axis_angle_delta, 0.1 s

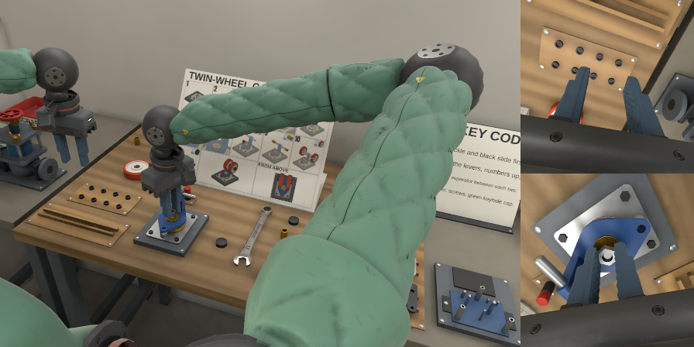R 671 -30 65, 0 0 -100, -84 55 0, 16. L 727 204 142, -1 0 -100, 14 99 0, 36. Base. Camera -45 -251 665, 83 3 -56, 8 -100 6

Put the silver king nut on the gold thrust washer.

right position: 0.0 0.0 -0.3; rotation: 0.18 -0.48 -0.86 0.1; gripper: 0.9
left position: 0.0 0.0 0.0; rotation: 0.83 -0.56 -0.05 0.1
base: 0.0 0.0 0.0
